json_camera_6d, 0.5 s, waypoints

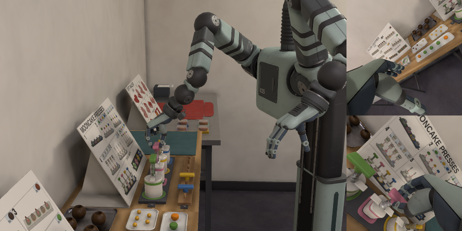R -60 101 1468, 0 97 25, -100 -2 9, 14, tips 14 25 105, 20 52 105, 6 51 105, -8 37 47. L 276 83 1012, 2 96 27, 97 -8 23, 81, tips 13 10 103, 18 -89 104, 3 -89 105, -11 -90 102. Base. Camera 625, -2 -96 -26
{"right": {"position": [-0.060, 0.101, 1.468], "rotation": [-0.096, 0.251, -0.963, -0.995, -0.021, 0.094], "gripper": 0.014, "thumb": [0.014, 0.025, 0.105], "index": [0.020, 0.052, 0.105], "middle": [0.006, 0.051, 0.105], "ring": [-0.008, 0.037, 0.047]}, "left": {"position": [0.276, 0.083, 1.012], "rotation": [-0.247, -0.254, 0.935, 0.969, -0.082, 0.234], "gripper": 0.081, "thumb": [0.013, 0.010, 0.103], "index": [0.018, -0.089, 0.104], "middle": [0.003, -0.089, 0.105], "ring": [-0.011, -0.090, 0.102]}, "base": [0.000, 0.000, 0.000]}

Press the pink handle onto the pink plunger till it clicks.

{"right": {"position": [-0.059, 0.108, 1.469], "rotation": [-0.096, 0.251, -0.963, -0.995, -0.021, 0.094], "gripper": 0.018, "thumb": [0.014, 0.024, 0.105], "index": [0.020, 0.054, 0.105], "middle": [0.005, 0.053, 0.105], "ring": [-0.008, 0.037, 0.047]}, "left": {"position": [0.276, 0.083, 1.012], "rotation": [-0.248, -0.254, 0.935, 0.969, -0.081, 0.235], "gripper": 0.081, "thumb": [0.013, 0.010, 0.103], "index": [0.018, -0.089, 0.104], "middle": [0.003, -0.089, 0.105], "ring": [-0.011, -0.090, 0.102]}, "base": [0.000, 0.000, -0.001]}
